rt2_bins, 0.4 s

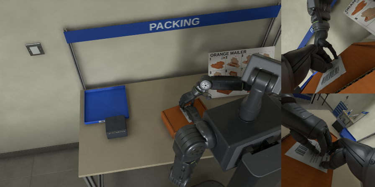R 462 -19 88, 0 0 -100, 12 99 0, 30, tips 13 18 105, 18 61 105, 3 61 105, -10 62 102, -23 63 92. L 430 -20 87, 71 1 -70, -70 -1 -71, 2, tips 13 -35 103, 17 -49 105, 4 -50 105, -11 -51 102, -23 -52 91. Base. Camera -333 519 1327, 62 -20 -76, -36 -93 -5

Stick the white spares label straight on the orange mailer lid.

0 128 128 128 128 128 128 150 128 127 127 128 128 128 128 128 128 128 128 128 128 128 128 115 128 128 128 128 128 216 127 131 129 128 128 128 128 128 128 128 128 128 128 128 128 128 128 128
